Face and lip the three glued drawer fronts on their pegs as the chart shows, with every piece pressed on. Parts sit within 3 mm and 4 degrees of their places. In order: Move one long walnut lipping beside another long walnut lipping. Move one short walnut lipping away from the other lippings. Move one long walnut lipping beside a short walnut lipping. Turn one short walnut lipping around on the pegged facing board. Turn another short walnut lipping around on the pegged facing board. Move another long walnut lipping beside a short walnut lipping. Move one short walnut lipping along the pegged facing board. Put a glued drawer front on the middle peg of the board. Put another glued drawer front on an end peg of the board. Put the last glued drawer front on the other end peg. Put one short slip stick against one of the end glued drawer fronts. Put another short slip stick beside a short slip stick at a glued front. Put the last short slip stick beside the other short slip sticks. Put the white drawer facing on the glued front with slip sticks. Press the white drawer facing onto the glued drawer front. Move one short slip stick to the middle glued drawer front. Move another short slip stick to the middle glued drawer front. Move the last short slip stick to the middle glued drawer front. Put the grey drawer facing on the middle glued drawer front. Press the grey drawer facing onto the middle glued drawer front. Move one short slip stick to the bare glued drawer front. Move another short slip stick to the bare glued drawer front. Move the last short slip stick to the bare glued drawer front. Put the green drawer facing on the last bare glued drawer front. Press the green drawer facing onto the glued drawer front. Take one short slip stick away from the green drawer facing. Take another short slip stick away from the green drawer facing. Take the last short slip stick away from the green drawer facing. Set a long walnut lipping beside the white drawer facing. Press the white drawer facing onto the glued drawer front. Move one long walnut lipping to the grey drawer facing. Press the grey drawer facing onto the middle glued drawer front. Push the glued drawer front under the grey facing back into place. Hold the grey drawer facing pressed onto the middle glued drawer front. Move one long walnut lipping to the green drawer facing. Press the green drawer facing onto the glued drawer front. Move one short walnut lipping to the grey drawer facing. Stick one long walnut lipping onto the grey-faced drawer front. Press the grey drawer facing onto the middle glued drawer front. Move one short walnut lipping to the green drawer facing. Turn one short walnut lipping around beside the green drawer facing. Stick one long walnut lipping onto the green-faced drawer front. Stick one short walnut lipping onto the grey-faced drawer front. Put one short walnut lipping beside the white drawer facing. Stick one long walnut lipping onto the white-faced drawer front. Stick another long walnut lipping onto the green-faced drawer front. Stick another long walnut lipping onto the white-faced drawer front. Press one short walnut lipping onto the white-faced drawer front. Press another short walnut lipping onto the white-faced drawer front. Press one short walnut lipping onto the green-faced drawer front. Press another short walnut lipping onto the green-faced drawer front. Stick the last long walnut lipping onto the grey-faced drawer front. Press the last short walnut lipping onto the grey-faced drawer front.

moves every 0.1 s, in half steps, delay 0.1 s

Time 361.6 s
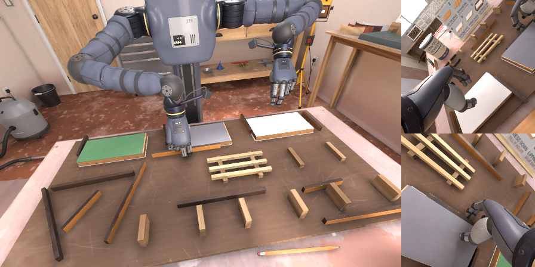C539 R480610370494590543513543411039t515520625i524574626m506574625r490540566l479539559e402546396 L562583398500600500513500599039t515480625i524426626m506426625r490460566l479461560e616527485

R500502504
hold
hold
hold
R501502497m500499500
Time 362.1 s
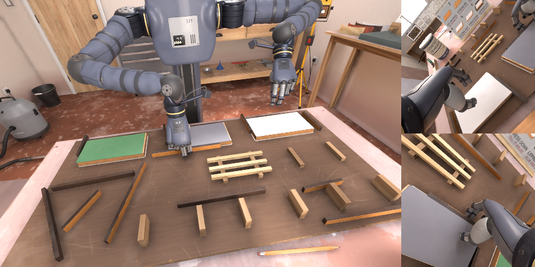C539 R480610370494590543513543411040t515520625i524574626m506575625r490540566l479539559e402546396 L562583398500600500513500599039t515480625i524426626m506426625r490460566l479461560e616527485

R501500493
R502494495
R500492500
R499496503
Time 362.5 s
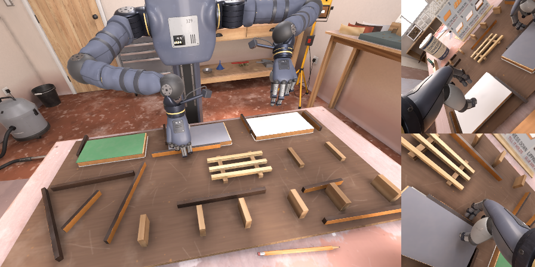C539 R480609370494590543513544411039t515520625i524574626m506574625r490540566l479539559e402546396 L562583398500600500513500599039t515480625i524426626m506426625r490460566l479461560e616527485

R500500504
R500502504
R498502505
R499502507
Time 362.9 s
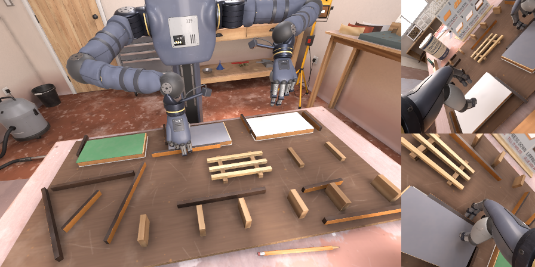C539 R480608370494590543513543411040t515520625i524575626m506575626r490540566l479539559e402546396 L562583398500600500513500599039t515480625i524426626m506426625r490460566l479461560e616527485

R499504507
R499504507
R498504510i499497499
Rm500497499
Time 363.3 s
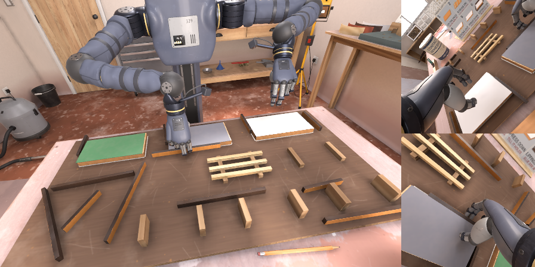C539 R480608371494590542513543411041t515520625i524576626m506576626r490540566l479539559e402546396 L562583398500600500513500599039t515480625i524426626m506426625r490460566l479461560e616527485

Ri499495499m500496499
Rm500495499
Ri500494499
Rm500494499
Ri500493499
Rm499493499
Ri499493500
R501504506m499493499
R502504499i499492500
R500502491i499493499m500493499
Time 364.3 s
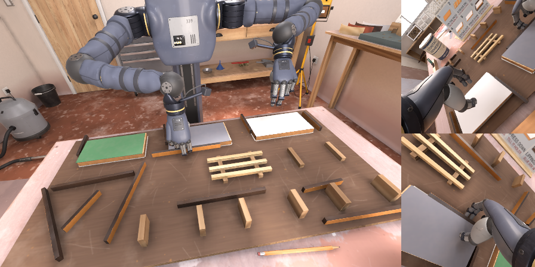C539 R480608371494590542513543411040t515520625i524575626m506575625r490540566l479539559e401546396 L562583398500600500513500599039t515480625i524426626m506426625r490460566l479461560e616527485

R501492488i499494499 L501502502
R501482488500500500500
R494476492493500499500m500500499
R481476494484500499500i501504500m500504500
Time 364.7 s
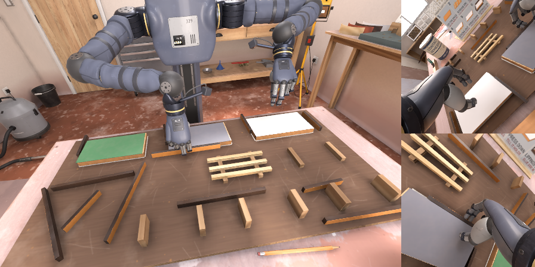C539 R480606369494590543513543411034t515520625i523568625m506569625r490540566l479539559e402545396 L562583398500600500513500599039t515480625i524426626m506426625r490460566l479461560e616527485

R466486494474500497500i501505501m500505501e452480510
R455498495467500496500
R453502494464500495500
R452504492463500493500t500499500i500501500
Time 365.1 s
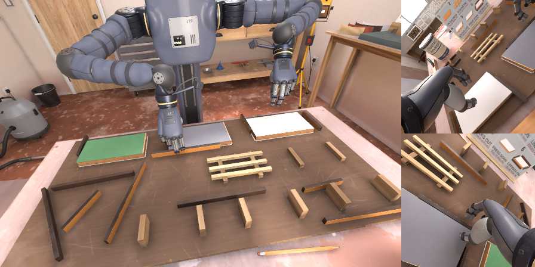C539 R473603366496597526514526404038t515520625i524573626m506573625r490540566l479539559e393542398 L562583398500600500513500599039t515480625i524426626m506426625r490460566l479461560e616528485

R452506492463500493500
R453506494464500495500
R455506495464500495500
R462508494469500495500
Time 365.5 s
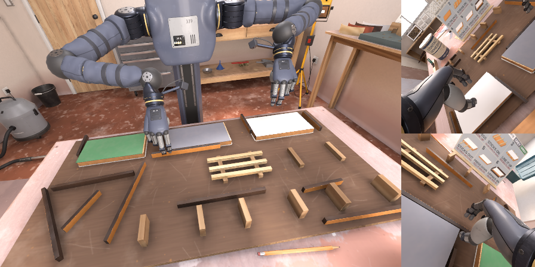C539 R463603364500600498515498401039t515520625i524573626m506573625r490540566l479539559e380544405 L562583398500600500513500599039t515480625i524426626m506426625r490460566l479461560e616528485

R471516496479500497500
R483524497486500498500
R493534499e496510506
R499536498
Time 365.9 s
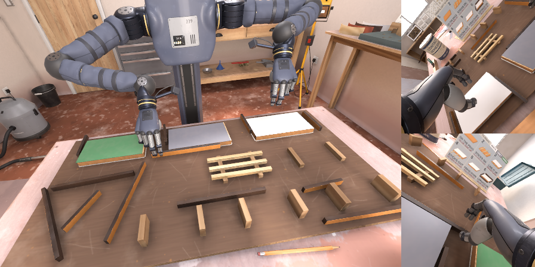C539 R457606362503598480515480403039t515520625i524574626m506573625r490540566l479539559e373548411 L562583398500600500513500599039t515480625i524426626m506426625r490460566l479461560e616528485

R501524493
R503512488
R505504482
R505502478
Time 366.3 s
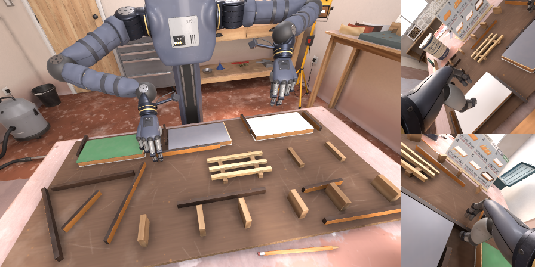C539 R456611361503598480514480403039t515520625i524574626m506573625r490540566l479539559e374549411 L562583398500600500513500599039t515480625i524426626m506426625r490460566l479461560e616528485

R506502475
R506502475
R507502477
R507502477
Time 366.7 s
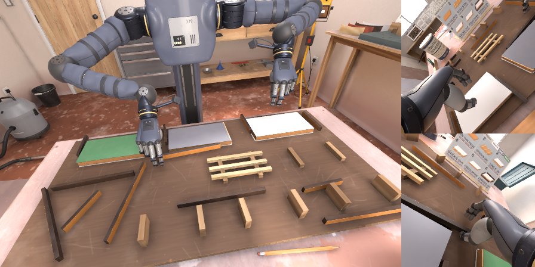C539 R458611355503598480514480403039t515519625i524574626m506573625r490540566l479539559e377549409 L562583398500600500513500599039t515480625i524426626m506426625r490460566l479461560e616528485

R507502477
R507504477e513492489
R507504477
R505504478
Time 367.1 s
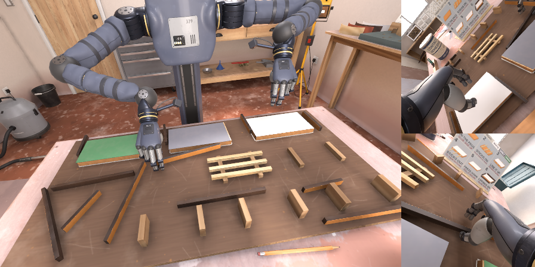C539 R459611351503598480514480403039t515519625i524574626m506573625r490540566l479539559e379549407 L562583398500600500513500599039t515480625i524426626m506426625r490460566l479461560e616528485

R504504480
R503502483
R502494495t500501500
R498482505t500501499
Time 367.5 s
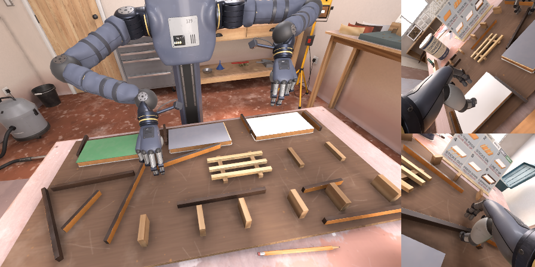C539 R460611347503598480514480403040t515519625i524574626m506573625r490540566l479539559e380548406 L562583398500600500513500599039t515480625i524426626m506426625r490460566l479461560e616528485

R498468510500496500500t500501500
R497462512500490500500
R496474520500478500500
R494488525500468500500e464470518
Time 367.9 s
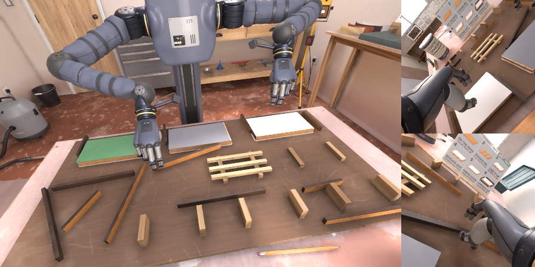C539 R460605348504598480518480404039t515520624i524574626m506573625r490540566l479539559e378545407 L562583398500600500513500599039t515480625i524426626m506426625r490460566l479461560e616528485

R494498529503464501500
R493498532503464501500
R493498532502464499500
R493496532502462499500
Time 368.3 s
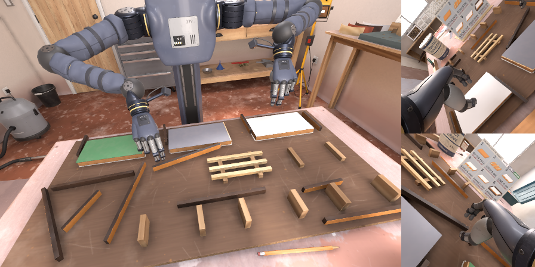C539 R458603355508598482542481411038t515520625i524574626m506573625r490540566l479539559e370540411 L562583398500600500513500599039t515480625i524426626m506426625r490460566l479461560e616528485

R493498530500462500500
R494498529500464500500
R495498531503464501500
R493496532503462501500e486454509
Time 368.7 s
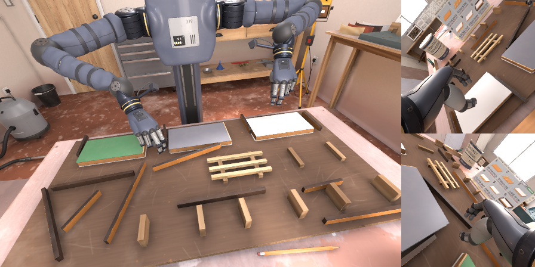C539 R457601363513598486567481429038t515520625i524574626m506573625r490540566l479539559e363534417 L562583398500600500513500599039t515480625i524426626m506426625r490460566l479461560e616528485

R493498532503462501500e491448504
R494498529501462502500
R494498529501462502500e498456501 Le502500499
R494498529501464502500e495482507
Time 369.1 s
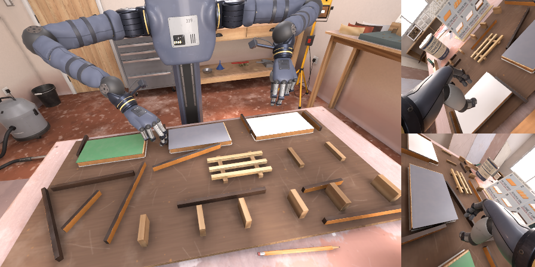C539 R455600370515598491585482451038t515520625i524574626m506573625r490540566l479539559e362524417 L562583398500600500513500599039t515480625i524426626m506426625r490460566l479461560e616527485

R495498531501464502500e486512513
R494498534503462501500e486522516
R494498534503460501500e490518512
R495496531500460500500
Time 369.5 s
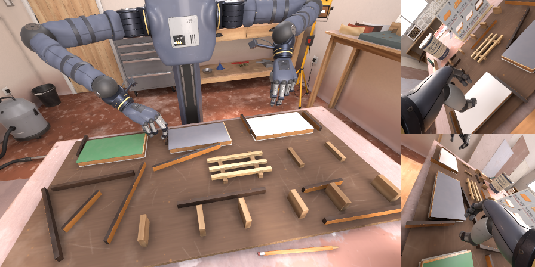C539 R454599376516599495595484472038t515520625i524574626m506573625r490540566l479539559e360527419 L562583398500600500513500599039t515480625i524426626m506426625r490460566l479461560e616527485

R497496530500462500500
R495498531500464500500
R494500529501466497500
R497502526502470490500
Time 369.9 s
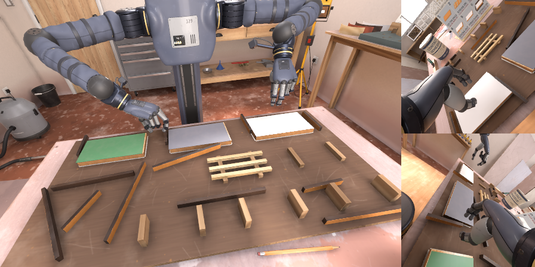C539 R453598384517599500599483503038t515520625i524574626m506573625r490540566l479539559e359531421 L562583398500600500513500599039t515480625i524426626m506426625r490460566l479461560e616527485

R498506514503480479500
R500512504505492469500
R502514499505500464500
R502514499506500462500
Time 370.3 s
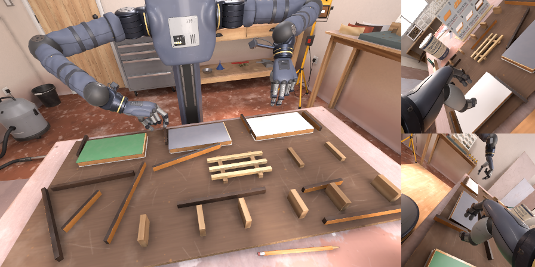C539 R453599387530595505594469514038t515520625i524574626m506573625r490540566l479539559e358536423 L562583398500600500513500599039t515480625i524426626m506426625r490460566l479461560e616527485

R502514499506500462500
R503514501505500464500
R503512501504500471500e503544516
R502510499503500479500e503540516
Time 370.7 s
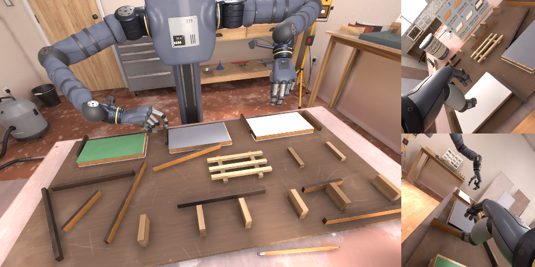C539 R454601387556583509582444512038t515520625i524574626m506573625r490540566l479539559e357546427 L562583398500600500513500599039t515480625i524426626m506426625r490460566l479461560e616527485

Re502522508
R502504499
hold
hold
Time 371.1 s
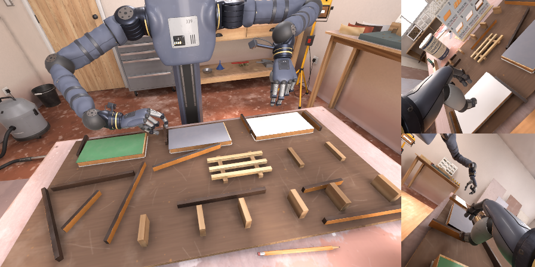C539 R455601387563577510576436512038t515520625i524574626m506573625r490540566l479539559e358552429 L562583398500600500513500599039t515480625i524426626m506426625r490460566l479461560e616527485

hold
Lt500507501i500491500m500496500r500500501
Lt498525500i499478498m500481499r499500512l501501506
Lt499540494i498459490m499463494r497477541l499494528
Lt500547483i497454482m498455487r495436546l494461545
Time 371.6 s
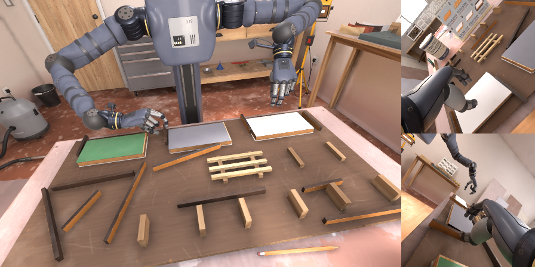C539 R455601387563577510576436512038t515520625i524574626m506573625r490540566l479539559e358552429 L562583398500600500513500599053t515487626i524417626m506421625r490460569l479461561e616527485

Lm498462484r497417527l488423526
Lt499518487i499483489r500435502l490421497
Lt501506494m499490493l496452481
Lt501503497r501485492l501483485
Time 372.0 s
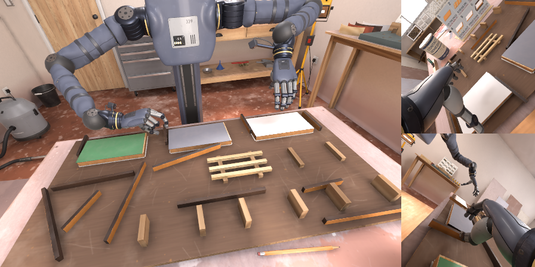C539 R455601387563577510576436512038t515520625i524574626m506573625r490540566l479539559e358552429 L562583398500600500513500599096t514533610i521372608m504373611r486384612l469393600e616527485

Rt500505500i500495500m500496500 L497502499t501498502i500504503m500504504r500499502l504501501
Rt500506500i500494500m500495500 L478504495500498500500t500495505i500505504r500501503l502501501
Ri500494500m500495500 L452508492500496500500i500504504l501502502
Rt500503499i500498499m500499499 L427512487500494500500t500495504i500503503m500506504r500504503l501502502
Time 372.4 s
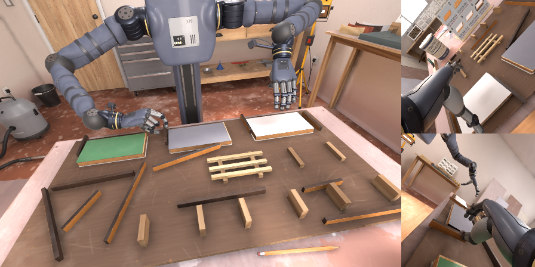C539 R455601387563577510576436512030t515525625i524569626m506570625r490540566l479539559e358552429 L559583398500600500511500599096t515532611i521375610m504374612r487375610l471380589e616528480

Rt500511497i499494498m500495498r500500498l500500499 L410514484500492500500i500503503m500504503e481504402
Rt500503499i500498499m500498499r500500499l500499500 L403516483500490500500t500497501i500504503
Rt500509498i500495499m500495499r500500498l500500499 L401518484500490500500t500500499i500501501m500501500
Rt501512497i499493499m500494499r500500497l501500497 L401522484500490500500t500493504i500505502m500503501
